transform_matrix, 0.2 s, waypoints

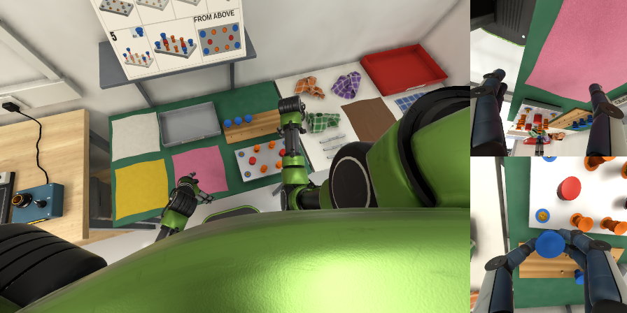R 456 -370 904, -4 10 -99, -23 97 11, 26, tips 0 -22 144, 12 22 146, -12 20 146. L 301 82 882, 12 -32 -94, 94 35 0, 126, tips 0 75 145, 12 -74 147, -12 -74 147. Base. Head -15 69. Camera 86 -15 1730, 35 -9 -93, -26 -97 0
right matrix: -0.972 -0.230 -0.043 0.456 -0.233 0.967 0.102 -0.370 0.019 0.110 -0.994 0.904; gripper: 0.026; thumb: 0.000 -0.022 0.144; index: 0.012 0.022 0.146; middle: -0.012 0.020 0.146
left matrix: -0.325 0.938 0.121 0.301 0.881 0.347 -0.323 0.082 -0.345 0.002 -0.939 0.882; gripper: 0.126; thumb: 0.000 0.075 0.145; index: 0.012 -0.074 0.147; middle: -0.012 -0.074 0.147
base: 0.000 0.000 0.000
head: -0.260 1.199

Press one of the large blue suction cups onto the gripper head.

right matrix: -0.983 -0.181 -0.038 0.435 -0.184 0.977 0.104 -0.380 0.019 0.109 -0.994 0.891; gripper: 0.011; thumb: 0.000 0.005 0.132; index: 0.012 -0.002 0.137; middle: -0.012 -0.003 0.137
left matrix: -0.325 0.938 0.122 0.301 0.881 0.347 -0.323 0.083 -0.345 0.002 -0.938 0.882
